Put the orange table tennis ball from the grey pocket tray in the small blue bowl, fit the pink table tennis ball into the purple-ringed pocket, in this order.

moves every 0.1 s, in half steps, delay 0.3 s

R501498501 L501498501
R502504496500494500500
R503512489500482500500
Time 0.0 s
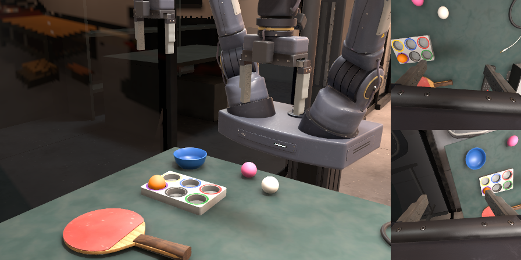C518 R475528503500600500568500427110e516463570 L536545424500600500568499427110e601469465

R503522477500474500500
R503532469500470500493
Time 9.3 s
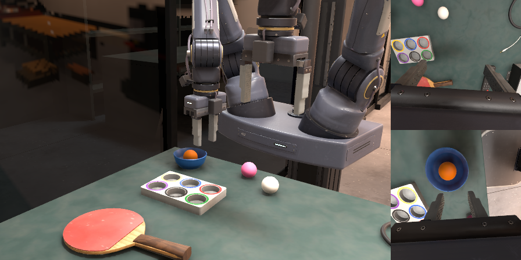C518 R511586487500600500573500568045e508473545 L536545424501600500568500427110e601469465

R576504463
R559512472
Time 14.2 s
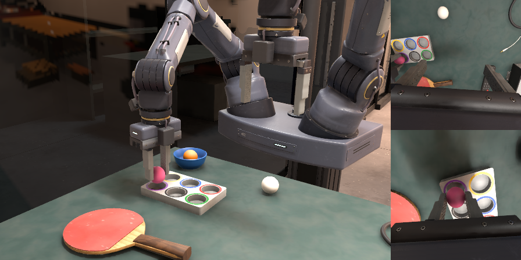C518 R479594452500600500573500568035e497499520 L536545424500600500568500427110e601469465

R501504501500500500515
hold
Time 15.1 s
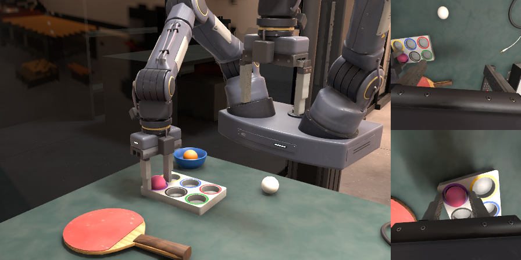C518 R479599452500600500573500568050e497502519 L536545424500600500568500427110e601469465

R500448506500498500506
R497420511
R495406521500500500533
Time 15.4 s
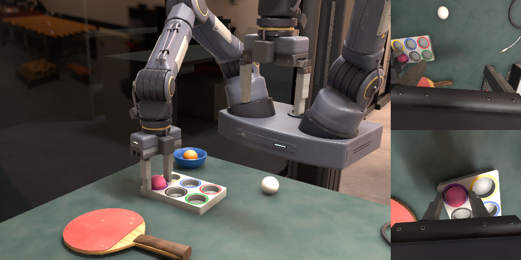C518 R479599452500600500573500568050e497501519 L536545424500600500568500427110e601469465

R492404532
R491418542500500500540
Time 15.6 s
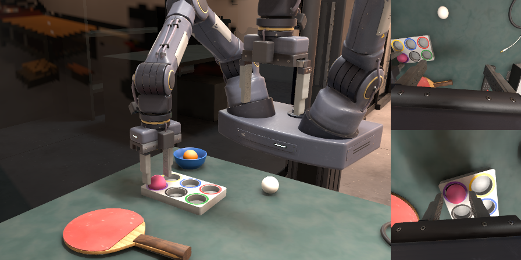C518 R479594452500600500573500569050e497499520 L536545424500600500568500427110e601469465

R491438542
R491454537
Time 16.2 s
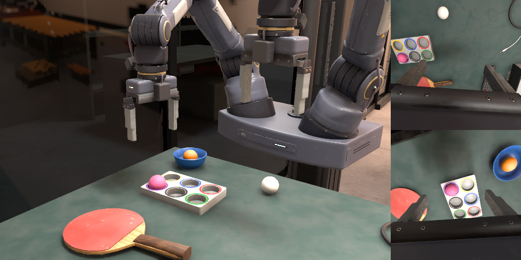C518 R476570462500600500572500569109e498486533 L536545424500600500568500427110e601469465

hold
hold
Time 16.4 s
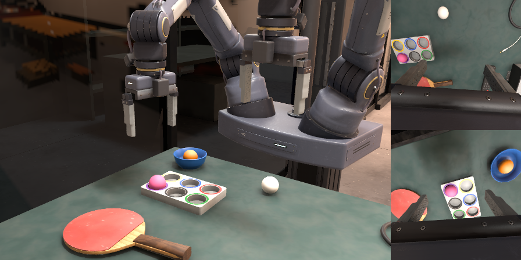C518 R476569463500600500572500569109e498485534 L536545424500600500568500427110e601469465

hold
hold
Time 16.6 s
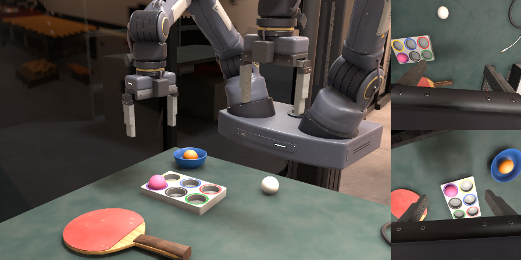C518 R476569463500600500573500569109e498485534 L536545424501600500568500427110e601469465

hold
hold
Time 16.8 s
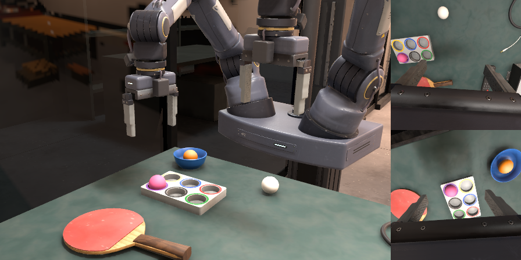C518 R476569463500600500573500569109e498485534 L536545424500600500568500427110e601469465

hold
hold
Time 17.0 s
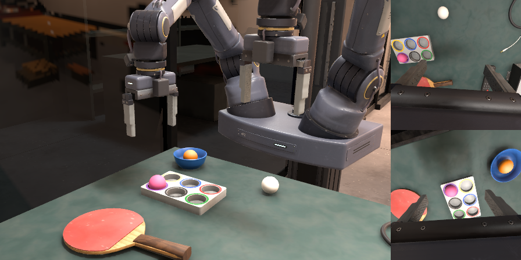C518 R476569463500600500572500569109e498485534 L536545424500600500568500427110e601469465

hold
hold
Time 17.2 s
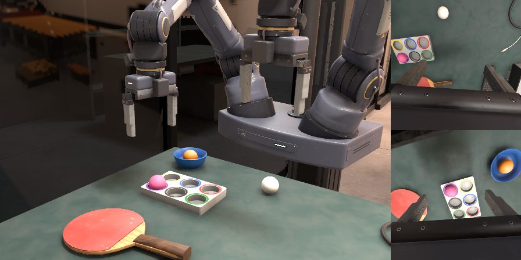C518 R476569463500600500573500569109e498485534 L536545424500600500568500427110e601469465

hold
hold
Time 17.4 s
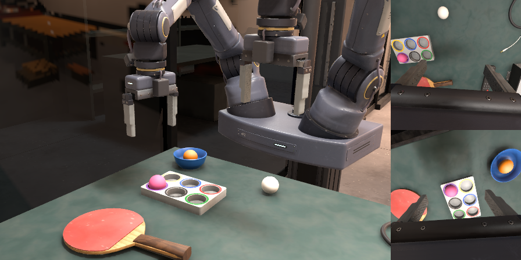C518 R476569463500600500573500569109e498485534 L536545424500600500568500427110e601469465

done
